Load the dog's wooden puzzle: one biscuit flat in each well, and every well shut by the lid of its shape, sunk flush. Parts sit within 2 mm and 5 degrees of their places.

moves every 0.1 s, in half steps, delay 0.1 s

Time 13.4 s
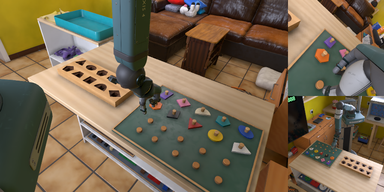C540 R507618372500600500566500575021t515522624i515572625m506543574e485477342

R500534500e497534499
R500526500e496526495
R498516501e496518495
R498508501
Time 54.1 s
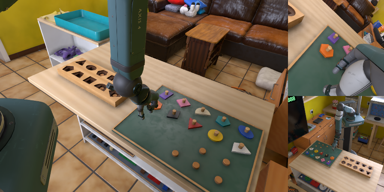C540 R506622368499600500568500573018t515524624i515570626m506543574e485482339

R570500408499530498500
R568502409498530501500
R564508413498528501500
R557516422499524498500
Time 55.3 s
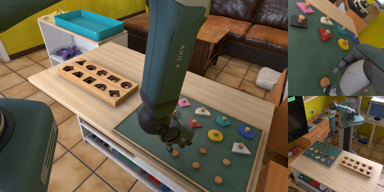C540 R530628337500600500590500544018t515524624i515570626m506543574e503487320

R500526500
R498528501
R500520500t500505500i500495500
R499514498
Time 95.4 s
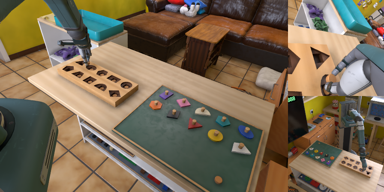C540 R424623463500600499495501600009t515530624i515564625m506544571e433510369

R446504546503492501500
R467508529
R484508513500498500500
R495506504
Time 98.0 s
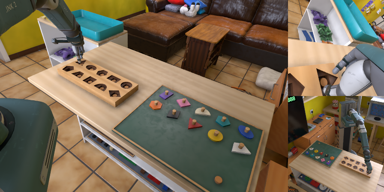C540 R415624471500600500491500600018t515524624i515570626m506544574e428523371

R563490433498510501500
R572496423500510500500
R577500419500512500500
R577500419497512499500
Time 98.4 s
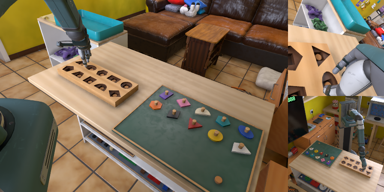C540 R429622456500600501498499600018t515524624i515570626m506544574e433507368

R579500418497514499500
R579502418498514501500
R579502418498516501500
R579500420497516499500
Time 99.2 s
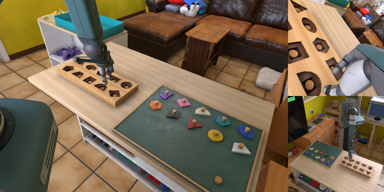C540 R461622421500600501522499598018t515524624i515570626m506544574e451489360

R580500417498520501500
R579500420500522500500
R580502417500522500500
R580500417497524499500
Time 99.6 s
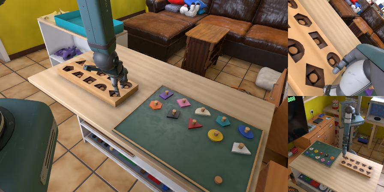C540 R475622406500600501535500594018t515524624i515570626m506544574e461485355

R580500417497524499500
R580502417499526498500
R580502417500526500500
R580500417500528500500
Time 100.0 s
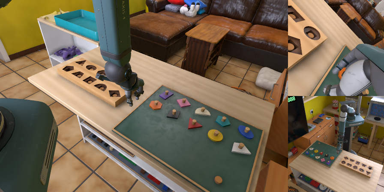C540 R494623386500600500554500584018t515524624i515570626m506544574e473483349

R581500414499528498500
R581500414499528498500
R580500415498528501500
R581500414498528501500
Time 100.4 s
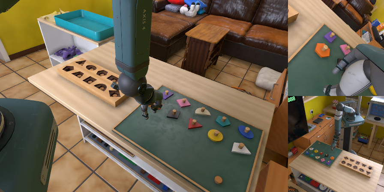C540 R510623368500600501570500571018t515524624i515570626m506544574e485483339

R581500414499528498500
R581500414499528498500
R580500415500528500500
R579500413500528500500
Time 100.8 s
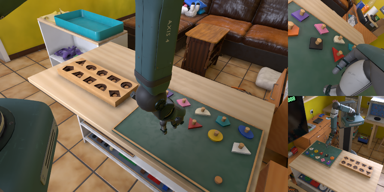C540 R527623351500600500584500555018t515524624i515570626m506544574e495482328

R581498413499528498500
R581498413499526498500
R579500413498526501500
R577502414498524501500
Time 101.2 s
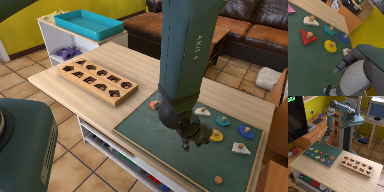C540 R543622333500600501593500537018t515524624i515570626m506544574e503483315

R572508418499522498500
R565516426499518498500
R545520447499512498500
R525522470500508500500
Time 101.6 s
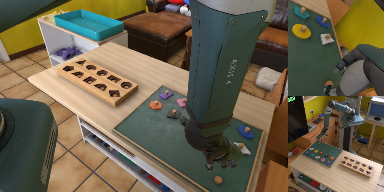C540 R557624319500600500597500523018t515524624i515570626m506544574e509486303

R510516487
R504510494
hold
hold
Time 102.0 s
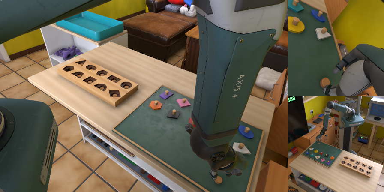C540 R560628315499600500598501520018t515524624i515570626m506544574e511490301

hold
R498512501
R498526501
R498528501
R500520500t500505500i500494500
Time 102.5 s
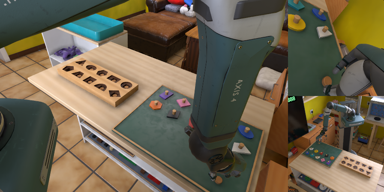C540 R560631315500600500598500520018t515524624i515570626m506544574e512492301

R499512498
R500506500t500505500i500494500
R500504500t500504500i500494500
Rt500504500i501494500
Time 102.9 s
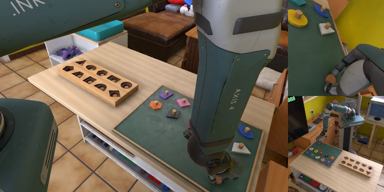C540 R560634315500600500598500520011t515528624i515564626m506544574e513495302

Rt500502499i500496499
Rm500500498
R498500501m500500497
R498488501i500498499
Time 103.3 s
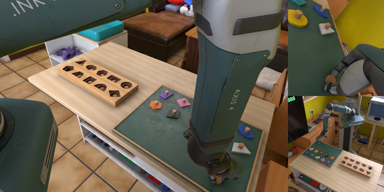C540 R560634315500600500598500520010t515529624i515562626m506544574e513495302

R498474501500498500500
R488454512500496500500
R470444527500492500500
R446460548500486500500
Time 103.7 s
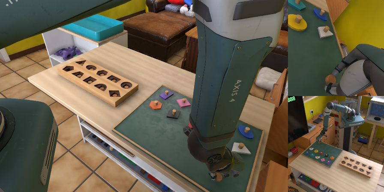C540 R559630315500600500598500521010t515528624i515562625m506544571e511490302

R425484565500480500500
R418496575500478500500
R417500576501476502500
R415500576501474502500
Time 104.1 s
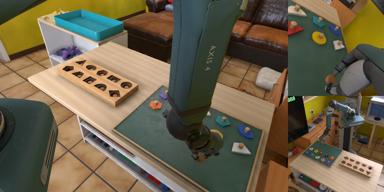C540 R547623326500600500595500532010t515528624i515562625m506544571e505483310

R415500578500474500500
R414500581500472500500
R414500579501472502500
R414500579501472502500
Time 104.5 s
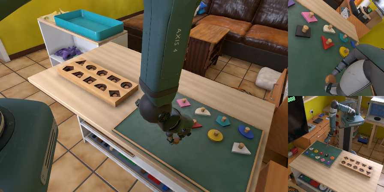C540 R527623344500600499585500552010t515528624i515562625m506544571e498482323

R414500579501470502500
R414500581502470499500
R414500579503470501500
R414502579501470502500
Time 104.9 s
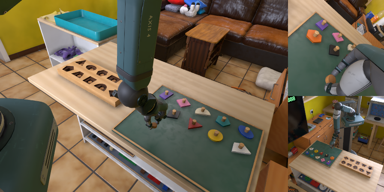C540 R509623360500600500572500569010t515528624i515562625m506544571e488482336

R412500580501470502500
R412500580501470502500
R412500580500470500500
R412500580500470500500
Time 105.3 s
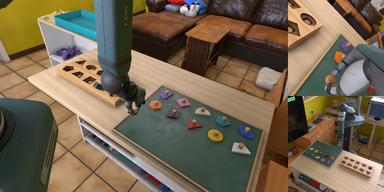C540 R491623376500600499555500584010t515528624i515562625m506544571e476482346

R411500578501472502500
R411500578503474501500
R411500578503474501500
R413500577500474500500
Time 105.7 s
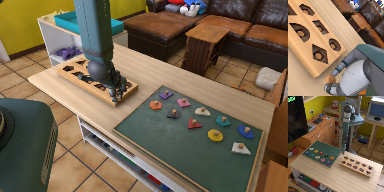C540 R473623392500600500536500593010t515528624i515562625m506544571e462483354

R412500575500476500500
R412500575501478502500
R412498575501478502500
R412498575501480502500
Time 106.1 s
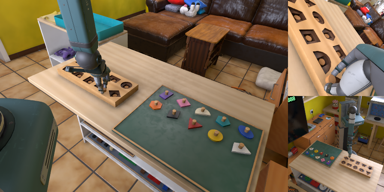C540 R455623409500600499518500598010t515528624i515562625m506544571e450485359

R411500573501480502500
R411500573502482499500
R412498575502482499500
R414500575500484500500
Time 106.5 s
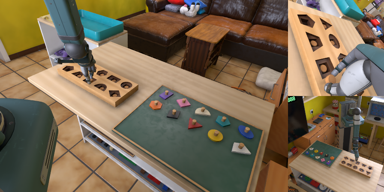C540 R437623425500600500503500600010t515528624i515562625m506544571e439489362

R413500573501484502500
R413498573503486501500
R415498572503486501500
R421502570500488500500
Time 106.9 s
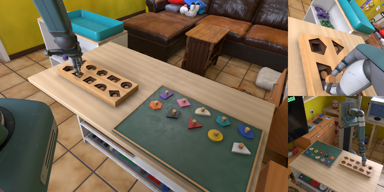C540 R421623439500600499493501600010t515528624i515562625m506544571e429496365

R428504562500490500500
R446504546503492501500
R466506527
R485508511
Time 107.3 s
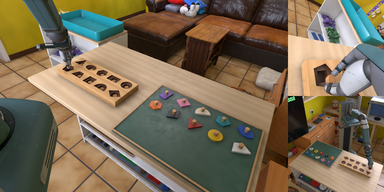C540 R405624453500600499484501599010t515528624i515562625m506544571e422506367

R495506504
hold
hold
hold
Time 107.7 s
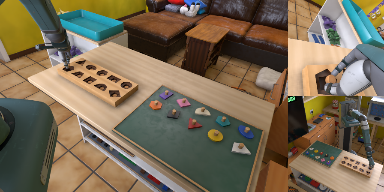C540 R402625456500600500483500599010t515528624i515562625m506544571e421509368

R500506500
R498512501
R498512501
R500508500499498498500t500502500m500500499
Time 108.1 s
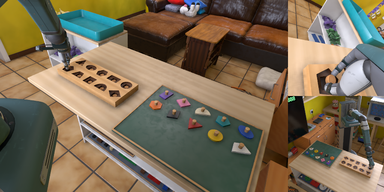C540 R402627456500600500483500599010t515528624i515562625m506544571e421510368

Rt500501500i500499500
R500502500500500500500t500499500i500501500m500500501
Rt500497500i500503500m500500501
Rt500495500i500505500
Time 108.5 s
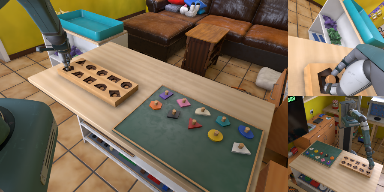C540 R402627456500600500482500598011t515527624i515563626m506544571e421511368

Ri500505500
Rt500498500i500505500m500500501
hold
Rm500500502
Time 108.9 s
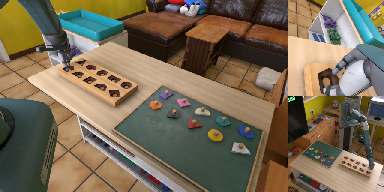C540 R402627456500600500482500598018t515523624i515568625m506544572e421511368

hold
Rm500499501
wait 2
R500476500
R502454499
R502456499
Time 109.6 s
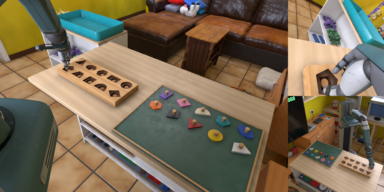C540 R402624456500600500482500598018t515523624i515570625m506543574e421510368

R500472500
R500488500
hold
hold
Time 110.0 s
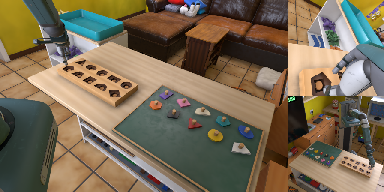C540 R402619456500600500482500598018t515523624i515570625m506543574e422504367

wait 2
Rt500496501i500505501m499500504
Rt500486502i501515502m499505522
Rt500476501i503527500m498527543
Rt501473499i506525499m499551545
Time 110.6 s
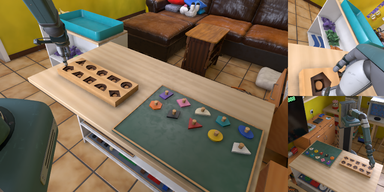C540 R402619456500600500482500598032t515515626i516580627m506544589e422504367

Rt501477497i506520497m499552527
Ri505511498m503538508
Rm502519500
hold
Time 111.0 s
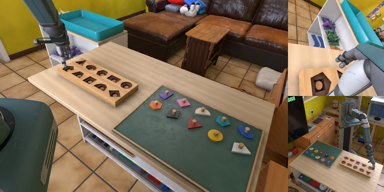C540 R402619456500600500482500598096t516489623i523605624m505601626e422504367

R504500498t500505501i501494501m500494500
R519500488500504500500t500511502i501488501m500489500
R538502478500506500500t500515501m500489500
R556502468500508500500t499512500i500494499m500489500
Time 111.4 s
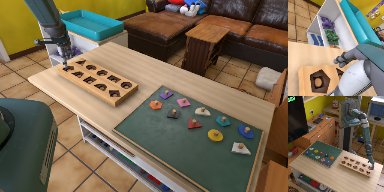C540 R404619455500600500484500599090t516493624i524598627m506599626e422503366

R570502460500512500500t499509500i500493499m500488500
R582502453500514500500t500511500i500491500m500488500
R591504447500516500500t500512500i500490500m500488500
R596504445498516501500i500489500m500488500
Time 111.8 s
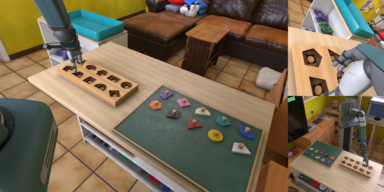C540 R418619447500600501492499600063t515508625i524587626m506585626e429497365

R596504445497516499500t500509500i500489500m500488500
R599502446499518498500t500509500i500487500m500489500
R599502446500518500500t500510500i500493500m500494500
R598504444498520501500t500504500i500493500m500496500
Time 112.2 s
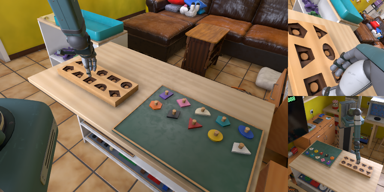C540 R441620433500600501506499600033t515521625i524571626m506569626e439491363

R599504446498520501500t500504500
R601504445499520498500t500502499i500496499m500497499
R600502443499520498500t500503499
R598502444500522500500t500502500i500500499m501500500
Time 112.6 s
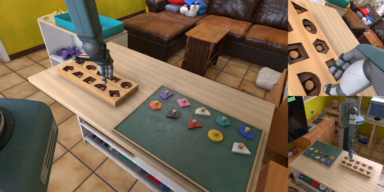C540 R459621423500600500519500598025t515526625i524566626m506566626e450487360

R598502444500524500500i500501500m500501500
R600504443500524500500
R600502443499522498500
R598502444497522499500
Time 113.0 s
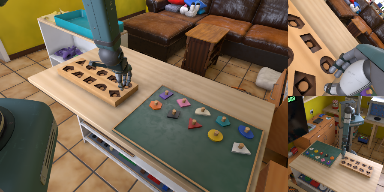C540 R482621409500600501538500592023t515528625i524566625m506566625e462486355

R598502444500524500500
R600502443500524500500
R599502442500524500500
R599502442500524500500
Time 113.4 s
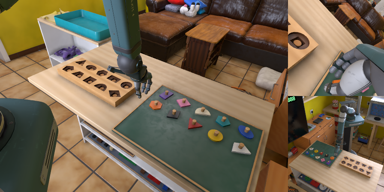C540 R502622398500600500554500584023t515528625i524566625m506566625e474485350

R599502442499524498500
R599502442499522498500
R599500442500522500500
R599500442500524500500
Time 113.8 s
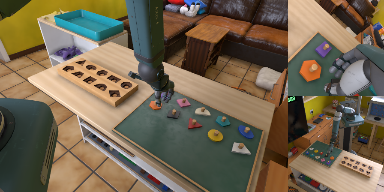C540 R520622387500600500566500575023t515528625i524566625m506566625e485486342

R599500442500522500500
R597500442499520498500
R598500440499520498500
R598500440500520500500
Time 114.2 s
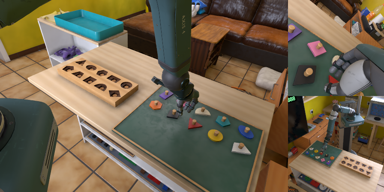C540 R541622376500600500578500563023t515528625i524566625m506566625e495488334

R597500442500520500500
R592502445500518500500
R581504449500516500500
R560506462499512498500
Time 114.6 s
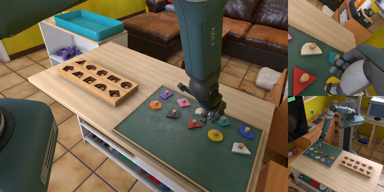C540 R563623363499600500587501549023t515528625i524566625m506566625e503492325

R538508476499506498500
R517508489
R504506494
hold
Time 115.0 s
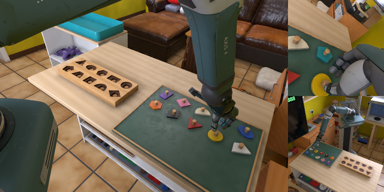C540 R570625358500600500589501546023t515528625i524566625m506566625e507496322

hold
R500500500
hold
R500502500
R500514500
R502526499
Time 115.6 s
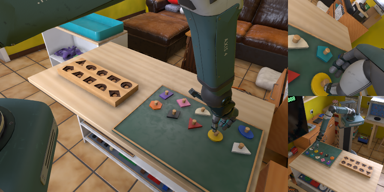C540 R570625358500600500589500546023t515528625i524566625m506566625e507496322

R502528499
R499522498t500506500i500496500m500496500
R500514500
R500508500t500506500i500496500m500496500
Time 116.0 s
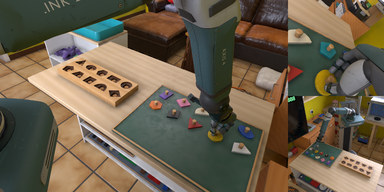C540 R571630358500600500589500545018t515531625i524564625m506564625e508501322

Rt500505500i500496500m500495500
Rt500505500i500496500
Rt500503500i500495500m500495500
Rt500503499i500499500m500499500
